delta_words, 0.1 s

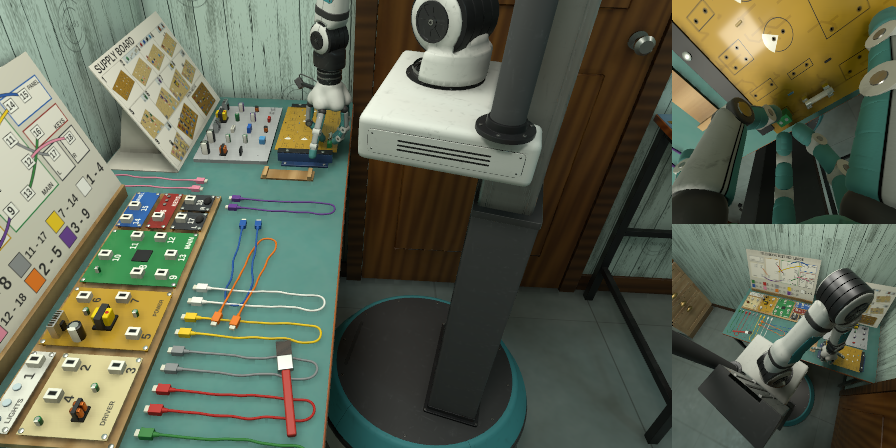R -9 621 1136, 1 100 0, 100 -1 -6, 19, tips 0 -18 146, 104 -34 137, 10 14 146, -10 14 147, -104 -34 136. Base. Camera 1461, 1 62 78, 100 -1 0

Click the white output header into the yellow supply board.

R left 18 up 14 away 8 ccw 13 open 1t500500500i508498493m501501501r500500500l493498494
